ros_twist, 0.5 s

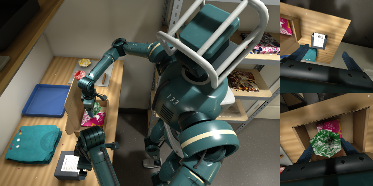R 442 -220 104, 0 0 -100, 20 98 0, 86. L 444 139 275, 26 -5 -97, 21 98 0, 110. Base. Camera 318 388 961, -15 -62 -77, -98 17 5

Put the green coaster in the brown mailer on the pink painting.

right_twist: {linear: {x: 0.007, y: 0.040, z: 0.000}, angular: {x: 0.00, y: 0.00, z: 0.00}}
right_gripper: {position: 0.081}
left_twist: {linear: {x: 0.000, y: 0.000, z: 0.000}, angular: {x: 0.00, y: 0.00, z: 0.00}}
left_gripper: {position: 0.110}
cmd_vel: {linear: {x: 0.000, y: 0.000}, angular: {z: 0.000}}
